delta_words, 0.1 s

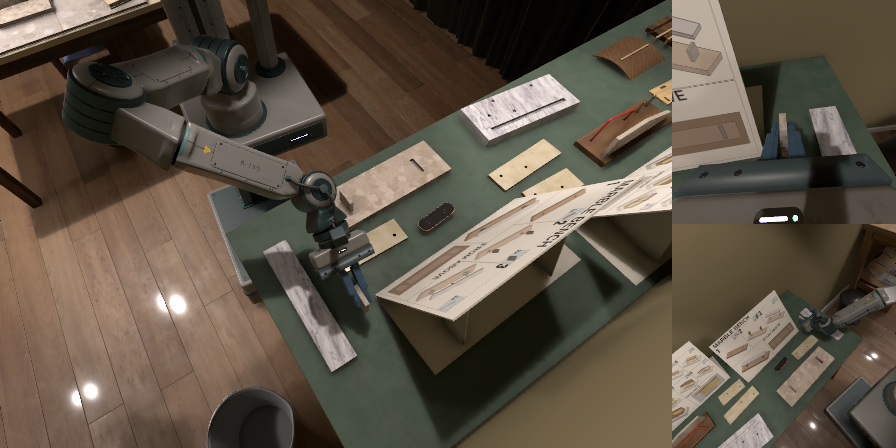R 29 713 236, 39 59 -71, -88 1 -48, 9. Base. Camera 789, -3 87 49, 100 3 0

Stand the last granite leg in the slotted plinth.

R left 5 down 1 away 23 cw 10 close 9
